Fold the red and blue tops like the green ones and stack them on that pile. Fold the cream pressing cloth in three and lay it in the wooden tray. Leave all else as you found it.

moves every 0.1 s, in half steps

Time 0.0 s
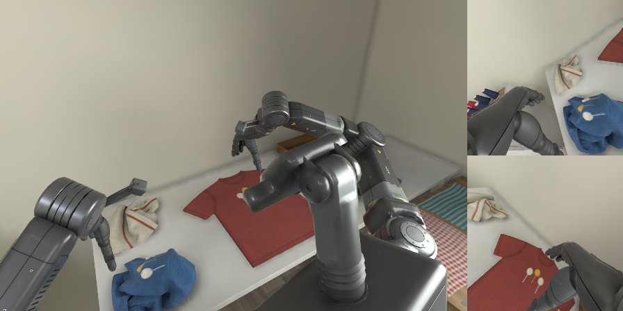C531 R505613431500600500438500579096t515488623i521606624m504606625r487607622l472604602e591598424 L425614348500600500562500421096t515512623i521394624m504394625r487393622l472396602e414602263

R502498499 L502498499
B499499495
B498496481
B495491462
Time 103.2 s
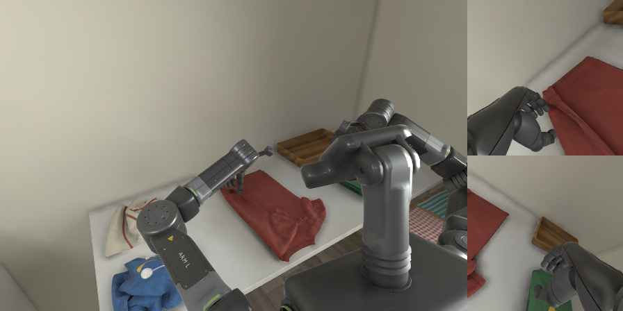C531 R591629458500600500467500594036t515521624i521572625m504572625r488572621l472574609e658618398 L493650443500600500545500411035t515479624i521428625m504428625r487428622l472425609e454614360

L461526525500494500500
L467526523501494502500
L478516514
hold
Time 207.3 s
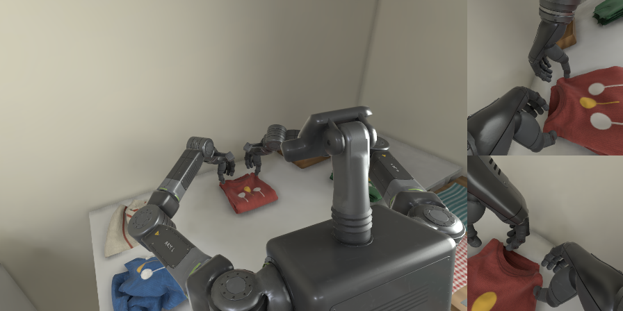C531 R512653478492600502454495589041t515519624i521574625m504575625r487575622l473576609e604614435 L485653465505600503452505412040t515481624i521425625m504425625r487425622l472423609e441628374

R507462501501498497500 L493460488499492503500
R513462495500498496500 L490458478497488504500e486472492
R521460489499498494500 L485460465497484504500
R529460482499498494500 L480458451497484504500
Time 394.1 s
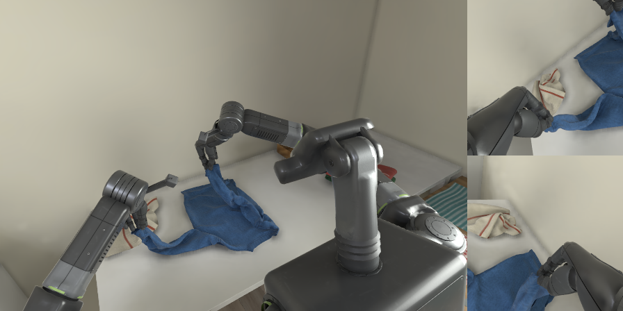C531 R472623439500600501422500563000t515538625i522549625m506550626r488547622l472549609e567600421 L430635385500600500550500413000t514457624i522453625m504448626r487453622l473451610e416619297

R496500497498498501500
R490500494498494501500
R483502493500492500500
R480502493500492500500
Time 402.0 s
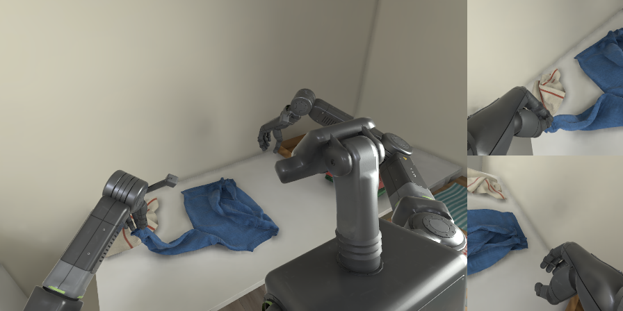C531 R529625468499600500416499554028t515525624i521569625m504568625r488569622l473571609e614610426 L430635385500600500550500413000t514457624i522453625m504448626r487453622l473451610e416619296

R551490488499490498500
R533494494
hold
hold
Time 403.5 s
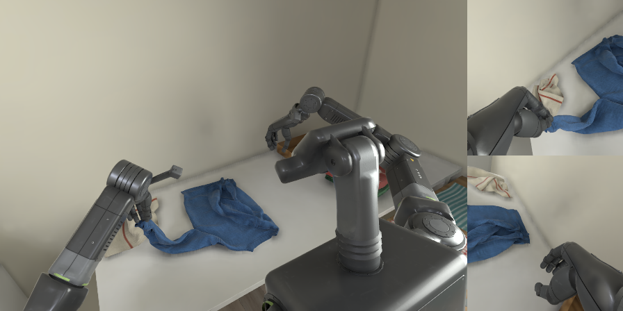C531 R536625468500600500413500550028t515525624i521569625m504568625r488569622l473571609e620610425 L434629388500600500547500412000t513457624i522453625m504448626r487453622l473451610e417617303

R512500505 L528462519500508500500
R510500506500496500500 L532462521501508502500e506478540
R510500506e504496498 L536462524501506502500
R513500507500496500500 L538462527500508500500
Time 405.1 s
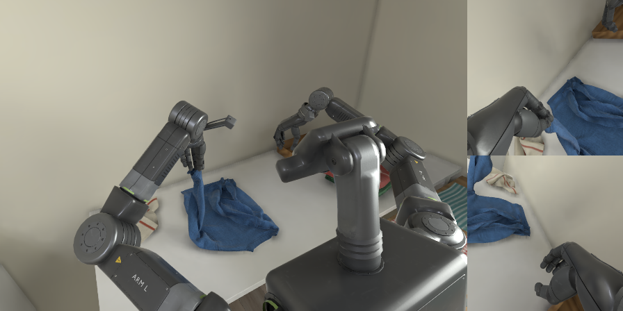C531 R545628475500600500408501540028t515525624i521569625m504568625r488569622l473571609e623612424 L470610420499600499520499402000t513456624i522453625m504448626r487453622l473451610e434603344

R513502507500496500500 L557496555502514499500
R510502506500496500500 L554502550502514499500
R510500506501496502500 L554506548502514499500
R509502504 L550512546503512501500
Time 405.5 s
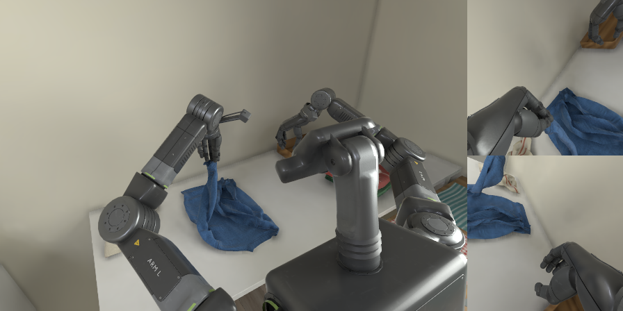C531 R547629477500600500407500537028t515525624i521569625m504568625r488569622l473571609e623613424 L482610431500600500510500401000t513455624i522453625m504447627r487453622l473451610e442601353

R507500505500496500500 L547514545501512502500
R506500503 L545516541500512500500
R506500503 L540518540502512499500
R506500503502498499500 L538520536502510499500
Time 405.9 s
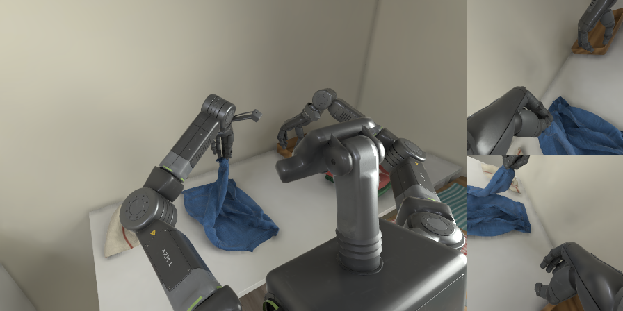C531 R549630478500600499406500535028t515525624i521569625m504568625r488569622l473571609e624613424 L490613439500600499503499400000t513455624i522453625m504447627r487453622l473451610e450602359

R505500502 L537520535502510499500
R504500503500496500500 L534520534500510500500
R505500502 L531520531500508500500
R503500501 L529520528500508500500
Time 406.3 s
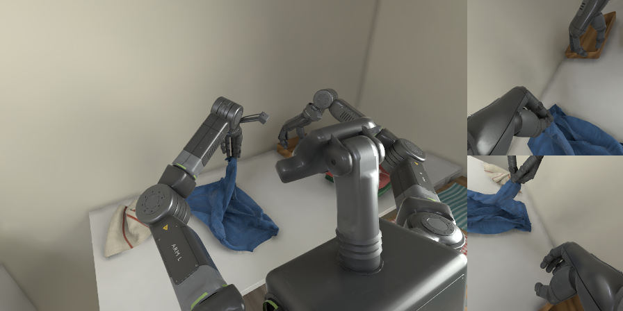C531 R550630480500600500406500533028t515525624i521569625m504568625r488569622l473571609e623614424 L497618447500600499496499400000t513455624i522453625m504447627r487453622l473451610e456604364

R504500500500498500500 L528520526502508499500e526504515
R503500501 L527520524503508501500
R503500501 L523518522503506501500
L517512514
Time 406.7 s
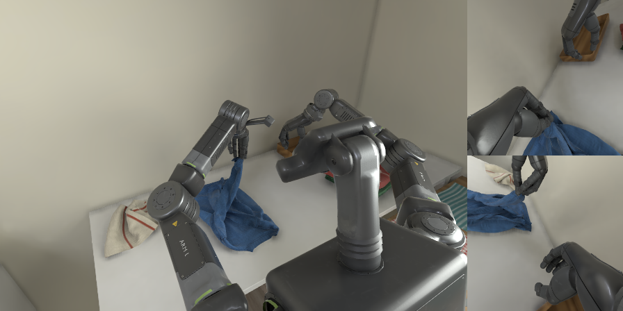C531 R551631480500600499405500533028t515525624i521569625m504568625r488569622l473571609e623614424 L503623452499600500490500400000t513455623i522453625m504447627r487453622l473451610e461605367

hold
L499498498
hold
hold
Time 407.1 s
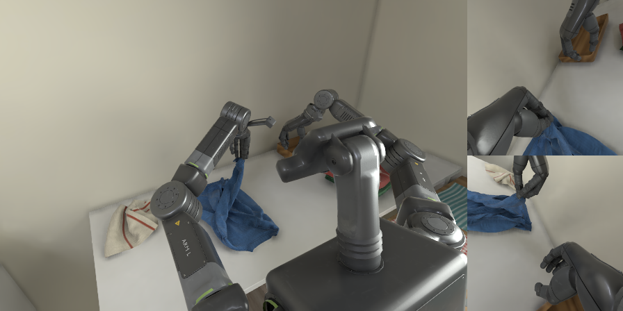C531 R551631480500600499405500533028t515525624i521569625m504568625r488569622l473571609e623614424 L503624453499600500490500400000t513455623i522453625m504447627r487453622l473451610e462605367

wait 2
L497498495
R498496496
hold
L498496496
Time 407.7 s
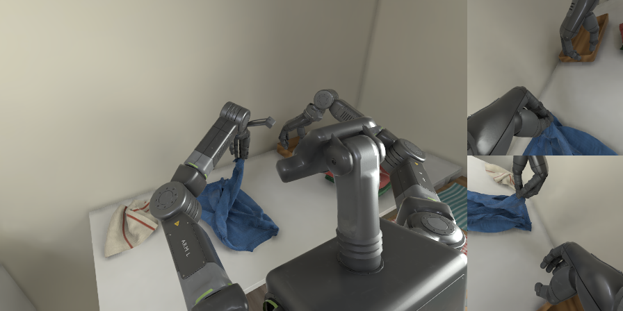C531 R551631480500600499405500533028t515525624i521569625m504568625r488569622l473571609e623614424 L503624453499600500490500400000t513455623i522453625m504447627r487453622l473451610e461605367

hold
hold
R507496496502498499500 L506500503500502500500
R513494495 L512504509500504500500
R519492494 L519508515500506500500
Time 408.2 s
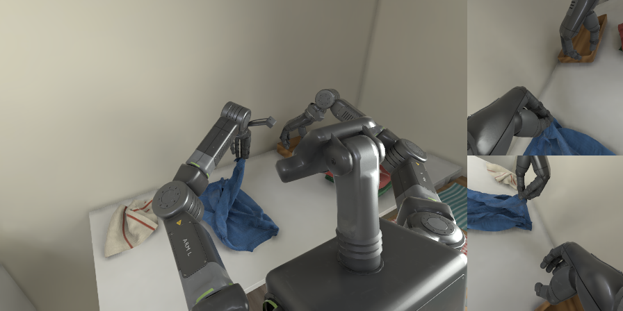C531 R553630480501600500405500532028t515525624i521569625m504568625r488569622l473571609e624614424 L505624455499600500488500401000t513455623i522453625m504447627r487453622l473451610e463605368

R521490493 L523510517500506500500
R526490493 L525512521500506500500e532494512
R530488493 L529512523502508499500e531486511
R532488492 L529512525502508499500e535482510
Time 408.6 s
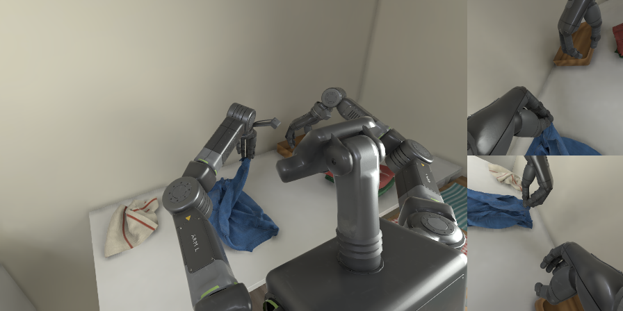C531 R558629479500600500405500532028t515525624i521569625m504568625r488569622l473571609e628614423 L510627459500600500484500401000t513455623i522453625m504447627r487453622l473451610e468604370

R530488493 L529512525502508499500e538484511
R528490494 L528510521500506500500e542486511
R524492494 L524510519500506500500e540488510
R519490494e514494492 L520508516502506499500e537490510
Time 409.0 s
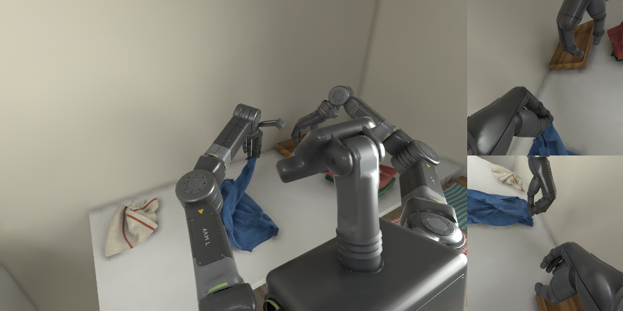C531 R563628479500600500405500532028t515525624i521569625m504568625r488569622l473571609e631614421 L515630464500600499479499402000t513455623i522453625m504447627r487453622l473451610e475601372

R517492493 L516506512502504499500e533494510
R511492494 L508500507e523498505
Le514502504
hold
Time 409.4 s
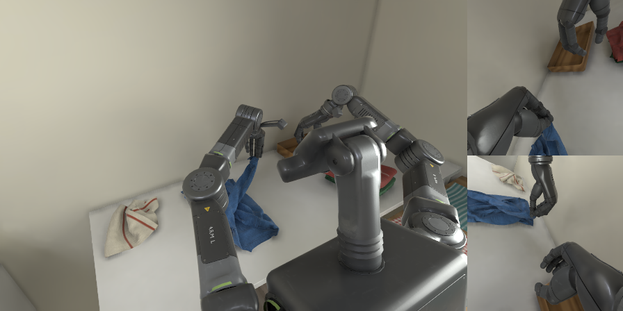C531 R565627478500600500405500532028t515525624i521569625m504568625r488569622l473571609e633613420 L517631466500600500478500402000t513455623i522453625m504447627r487453622l473451610e479600373

hold
hold
hold
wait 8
L487496493500498500500e494494497
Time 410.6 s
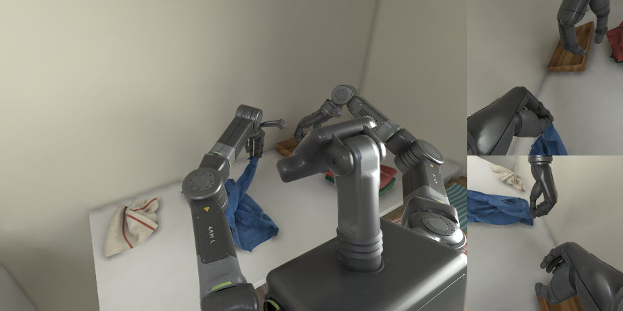C531 R565627478500600500405500532028t515525624i521569625m504568625r488569622l473571609e633613420 L517631466500600500478500402000t513455623i522453625m504447627r487453622l473451610e479600373

L473494492502494499500e479486491
L461492491502490499500
L460492490502488499500
L460494490502488499500
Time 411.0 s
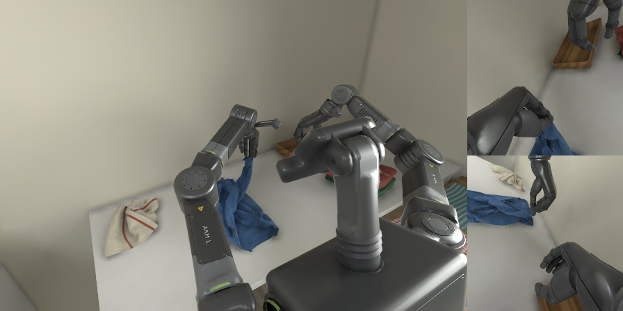C531 R565627478500600500405500532028t515525624i521569625m504568625r488569622l473571609e633613420 L511630465501600501483501401000t513455623i522453625m504447627r487453622l473451610e473598371

L456496490502488499500
L452496492503488501500
L450496491503486501500
L448496492503486501500
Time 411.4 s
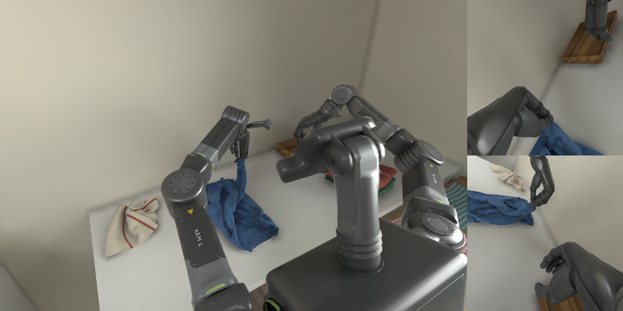C531 R565627478500600500405500532028t515525624i521569625m504568625r488569622l473571609e633613420 L502630464500600502492502400000t513455623i522453625m504447627r487453622l473451610e467598368

L446498493502484499500
L443504495504482498500
L439510497504482500500
L438518499505482502500
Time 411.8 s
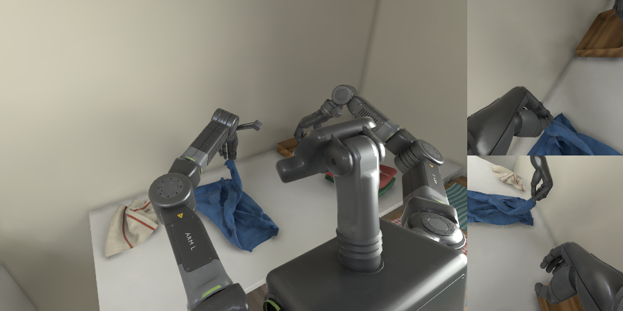C531 R565627478500600500405500532028t515525624i521569625m504568625r488569622l473571609e633613420 L493630464501600504502504400000t513455623i522453625m504447627r487453622l473451610e460599366

L436526500505482502500
L436536500505482502500
L439542501505482502500
L445542503505480502500
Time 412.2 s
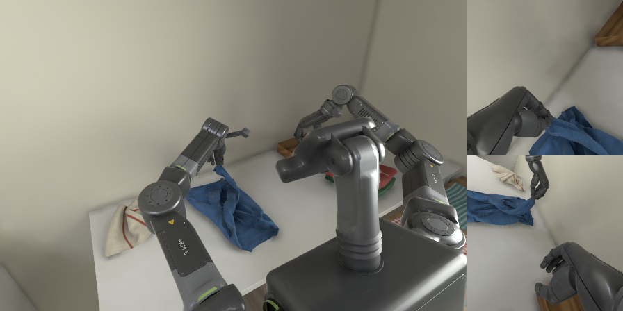C531 R565627478500600500405500532028t515525624i521569625m504568625r488569622l473571609e633613420 L479637465499600508515508402000t513455623i522453625m504447627r487453622l473451610e455603363

L448542501504480500500
L454542500504482500500
L457542501505484502500
L463542499504484503500
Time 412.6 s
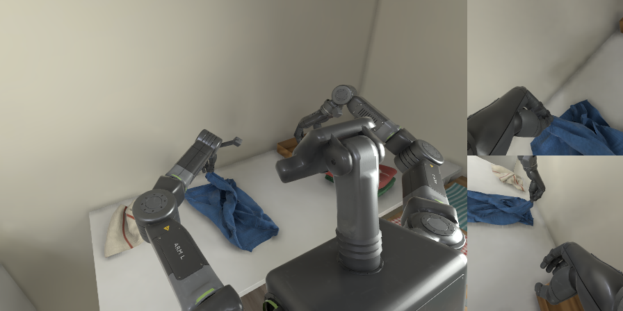C531 R565627478500600500405500532028t515525624i521569625m504568625r488569622l473571609e633613420 L471645465498599510526511404000t513455623i522453625m504447627r487453622l473451610e451607362

L468540499504484503500e498516501
L476538497503484501500e501514502
L482538496503486501500e501516502
L488536495503490501500
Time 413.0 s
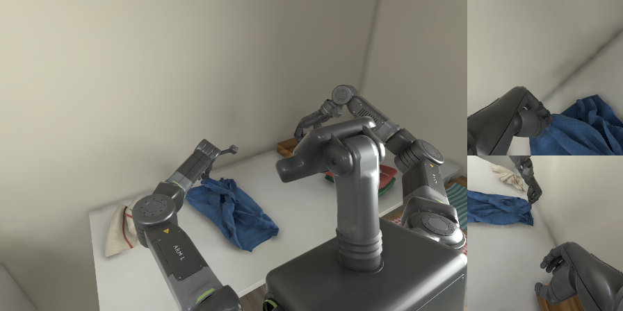C531 R565627478500600500405500532028t515525624i521569625m504568625r488569622l473571609e633613420 L465654466495599512537513408000t513454623i522453625m504447627r487453622l473451610e450610361

L493536495
L495532496500496500500
L500530496
L500518496
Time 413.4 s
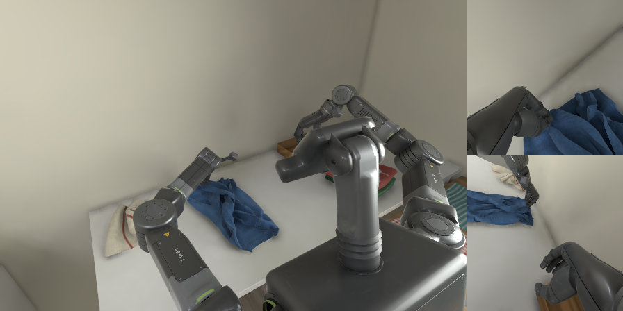C531 R565627478500600500405500532028t515525624i521569625m504568625r488569622l473571609e633613420 L464660465495599512540514409000t513454623i522453625m504447627r487453622l473451610e450613361

hold
hold
hold
L499498498t507468482
L499498498499500498500t505479489i498510495m501507495r500495500l499495500
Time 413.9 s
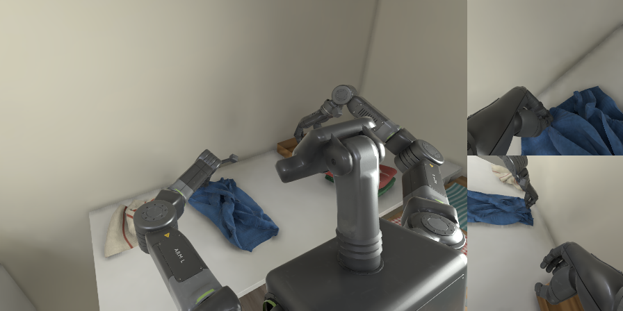C531 R565627478500600500405500532028t515525624i521569625m504568625r488569622l473571609e633613420 L464662465494599512540513409000t513454623i522453625m504447627r487453622l473451610e450614361

Lt503502498i500493500m500494498r500487500l498486501
L499498498496500497500t502519501i500481501m500490498r500480500l499478501
L498498501495498498500t501522502i501483500m500487499l500484500
L498498501t501519502i499486500m500488500r500490500l501493499
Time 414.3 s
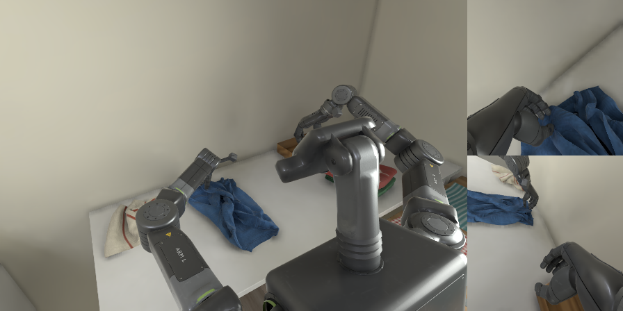C531 R565627478500600500405500532028t515525624i521569625m504568625r488569622l473571609e633613420 L463663466496599509541510409020t515471624i522435625m504435625r487434622l472430610e451614362

L500498500497500499500t500508501i499494500m500494501l501498499
L499498498496500497500t500502500l501499499
L497498499
L497498499497500499500t500499500
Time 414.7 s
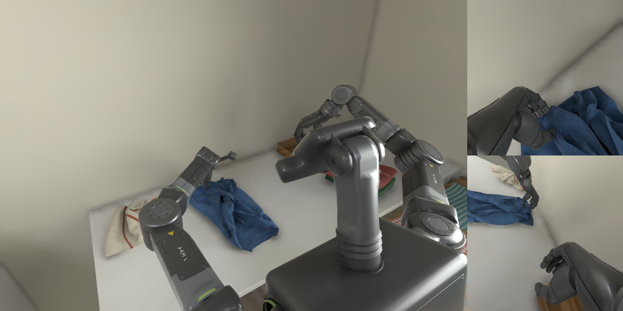C531 R565627478500600500405500532028t515525624i521569625m504568625r488569622l473571609e633613420 L463663466497600507541508409028t515475624i521432625m504431626r487431622l473429609e453614363

hold
hold
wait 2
R493496495501504502500 L498476496
R484496491501506502500 L497454495
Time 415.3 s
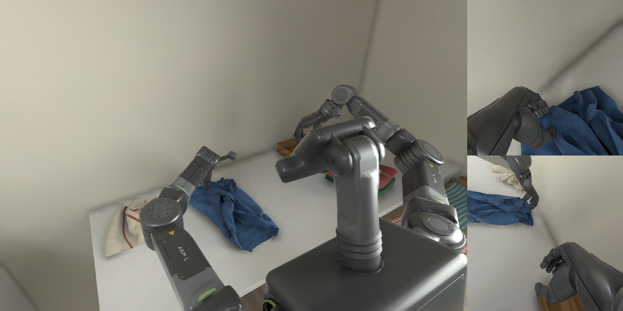C531 R565627478500600500405500532028t515525624i521569625m504568625r488569622l473571609e633613420 L463662466497600506541507409028t515475625i521432625m504431626r487431622l473429609e453614363

R479496486501510502500 L496438493
R477496483500510500500 L494440489e501466497
R473496480500512500500 L490438482499502498500e493466492
R469494476501514502500 L486438474499504498500
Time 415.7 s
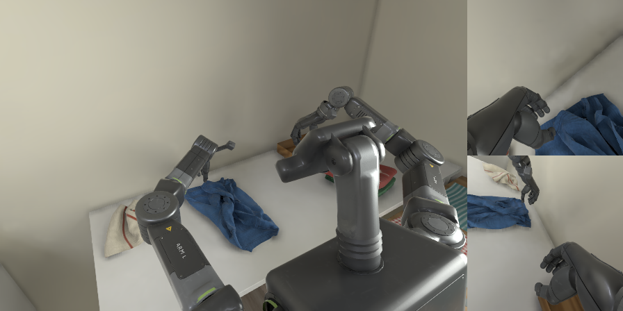C531 R561627476500600500408500539028t515525624i521569625m504568625r488569622l473571609e633613420 L462650465497600507541507409028t515475625i521432625m504431626r487431622l473429609e452607362

R464494472501516502500 L479438457499506498500
R460492467502516504500 L475434441499506498500
R453490464502518504500 L469434421499506498500
R451488460502518504500 L468436408499506498500
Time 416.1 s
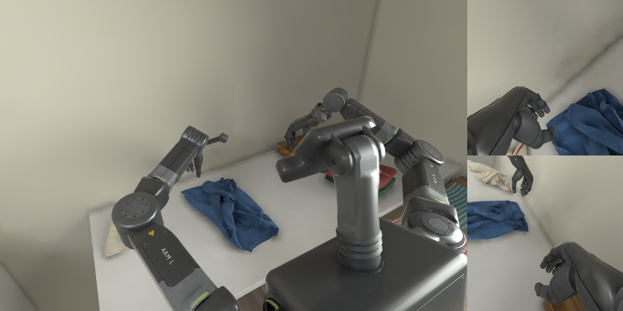C531 R554626471498600501412498547028t515525624i521569625m504568625r488569622l473571609e633613420 L458640456498600506538506408028t515475625i521432625m504431626r487431622l473429609e442602353

R450488459501520502500 L469444401497508499500e438474424
R451488460501520502500 L474450402497508499500
R451490460501520502500e478486510 L483458407
R453490464501520502500 L491466412500504500500
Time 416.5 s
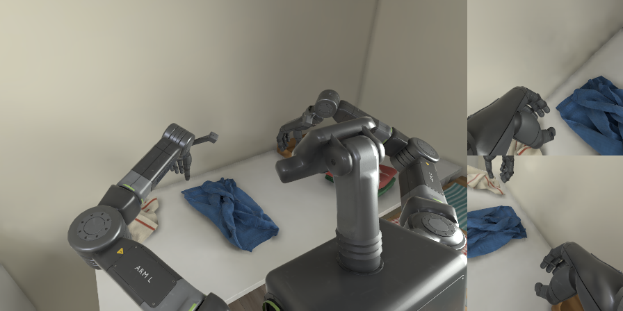C531 R543624463497600502420496560028t515525624i521569625m504568625r488569622l473571609e630611421 L453629436499600506533506406028t515475625i521432625m504431626r487431622l473429609e431598338

R456490465501520502500 L497472415498504501500
R460490467501518502500 L502474419
R466490471501516502500 L506478426499502498500e479490448
R470492473501514502500 L507484433499502498500
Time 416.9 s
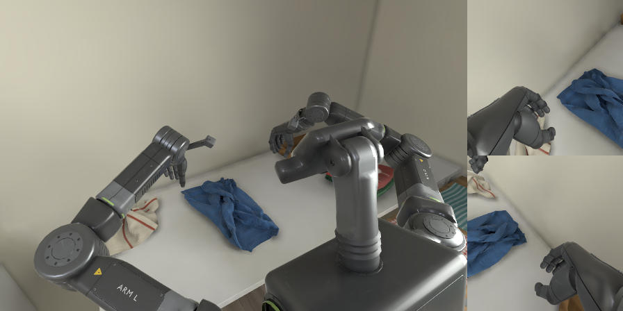C531 R535623457496600503428495570028t515525624i521569625m504568625r488569622l473571609e625609423 L453624420498600506531506405028t515475625i521432625m504431626r487431622l473429609e425597326

R473492476500514500500 L508488439
R474494478500512500500 L509490445498502501500
R483494486 L505494463
L505496484500502500500
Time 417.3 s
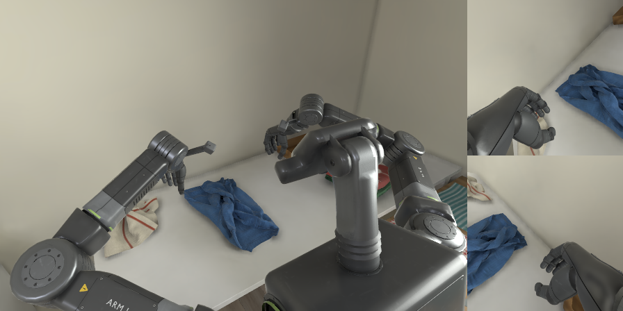C531 R530622453496600504434494575028t515525624i521569625m504568625r488569622l473571609e621607425 L454622410498600505530506405028t515475625i521432625m504431626r487431622l473429609e422596319

hold
hold
hold
hold
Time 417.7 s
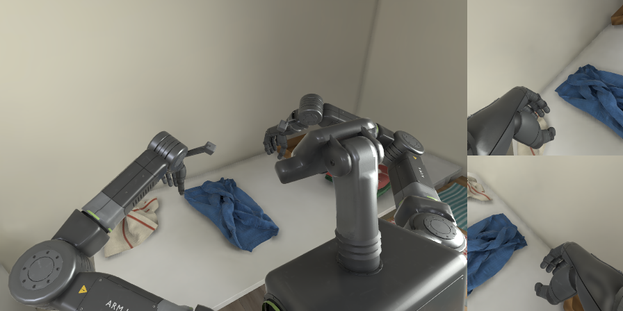C531 R530622453496600504434494575028t515525624i521569625m504568625r488569622l473571609e620607425 L454622410498600505530506405028t515475625i521432625m504431626r487431622l473429609e422597318

L495504512500506500500t500497500i500503500m500503500r500503500l500503500
L490510528500512500500t501493498i500504499m500503499
L487516539500518500500t500498500i500502500m500503500l500502500
L486518542500520500500t500493498i500503499m500502499
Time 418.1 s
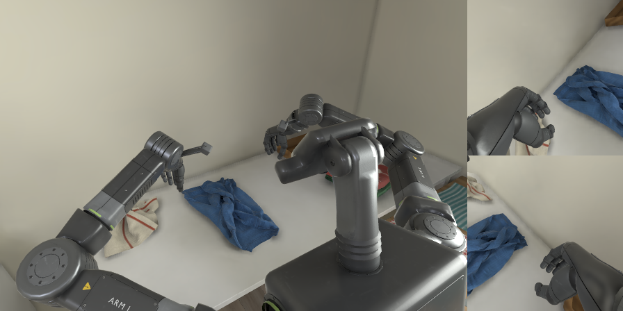C531 R530622453496600504434494575028t515525624i521569625m504568625r488569622l473571609e621607425 L453624415499600505523505403020t516470624i521435625m504434625r487434622l472432609e423598321

L485520544502522499500t501488497i500506499m500504499
L486524549502522499500t500502500i500500501m500499500
L486528553503526501500i500498501m500499501e509520534
L485530556503528501500m500498501e512516535
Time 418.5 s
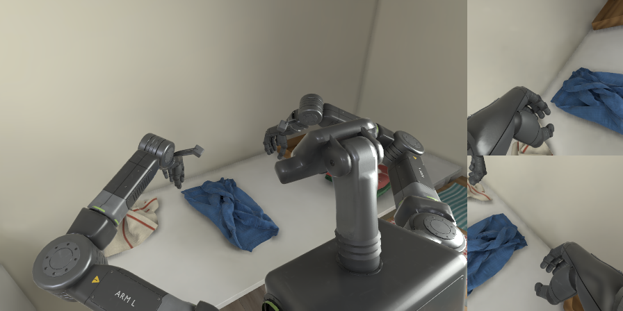C531 R530622453496600504434494575028t515525624i521569625m504568625r488569622l473571609e621607425 L449630426500600506505506400019t515470623i521436626m504435625r487434622l472432609e424602326

L486536558503530501500e515522540
L486538558503532501500t500501501
R501498497 L489542559502534499500
L490544558502534499500
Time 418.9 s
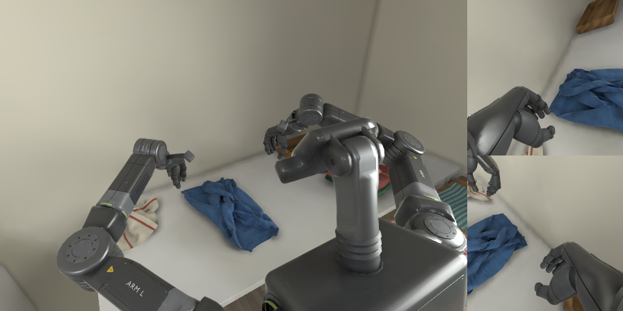C531 R530622453496600504434494575028t515525624i521569625m504568625r488569622l473571609e621607425 L447638438502600506483506402022t515472624i521435626m504435626r487434622l472432609e427607335

L492544557503534501500
L495544553503532501500
L497542549503532501500
L499540544503530501500
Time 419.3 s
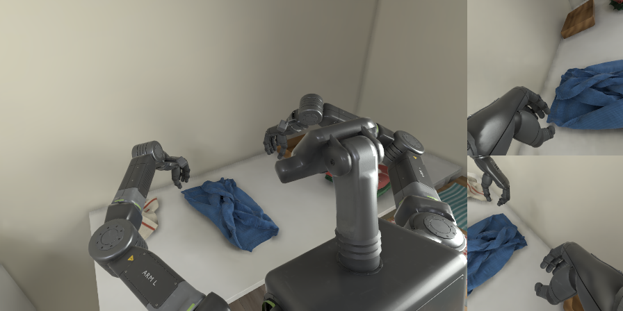C531 R530622453496600504434494575028t515525624i521569625m504568625r488569622l473571609e621607425 L446647448504600506462507408022t515472625i521435626m504435626r487434622l472432609e434613346

L499540539503528501500
L501540531503526501500
L503542521503520501500
L502542512503514501500
